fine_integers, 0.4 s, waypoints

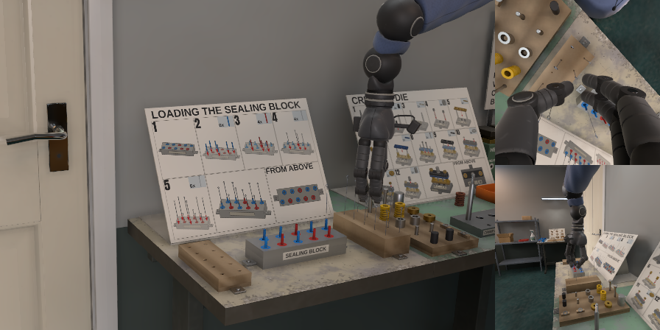R 631 -184 126, -4 9 -100, -11 99 9, 12, tips 0 -18 176, 15 16 178, -15 17 178. Base. Camera 167 1181 559, 47 -84 -26, -87 -50 3
63064,-18431,12637,1660,-31022,-1380,1165,0,-1777,17604,1517,1623,17759,-1517,1653,17830,0,0,0

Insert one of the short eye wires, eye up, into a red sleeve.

62810,-18557,10442,1664,-30998,-1415,1164,0,-1789,17603,1517,1680,17754,-1517,1681,17841,-7,-2,-8
